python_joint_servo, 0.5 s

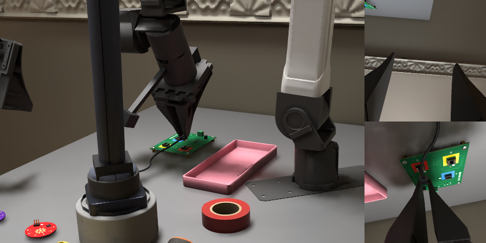R joints 49 -4 128 56 119 95, 253 -147 40, 37 -32 -87, 71 70 5, 9. L joints 29 -48 159 2 74 -14, 285 130 117, 63 -68 -38, 76 64 11, 75. Camera -639 54 340, 93 -21 -29, -24 -97 -5
right.servo_j([0.852, -0.078, 2.229, 0.985, 2.080, 1.653])
right.gripper.move(0.009)
left.servo_j([0.513, -0.832, 2.767, 0.043, 1.287, -0.240])
left.gripper.move(0.075)

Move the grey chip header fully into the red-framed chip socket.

right.servo_j([0.852, -0.057, 2.229, 0.990, 2.072, 1.653])
right.gripper.move(0.000)
